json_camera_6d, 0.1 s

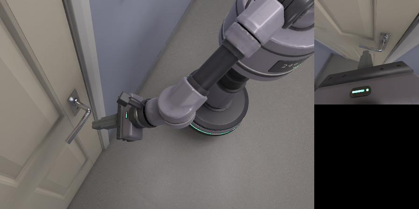R -161 56 834, -78 19 59, 0 -95 31, 0. Camera 1907, 11 -34 -93
{"arm": {"position": [-0.161, 0.056, 0.834], "rotation": [-0.620, -0.241, -0.747, -0.002, -0.951, 0.309], "gripper": 0.000}}

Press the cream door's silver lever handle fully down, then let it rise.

{"arm": {"position": [-0.170, 0.066, 0.832], "rotation": [-0.617, -0.218, -0.756, -0.065, -0.944, 0.325], "gripper": 0.000}}
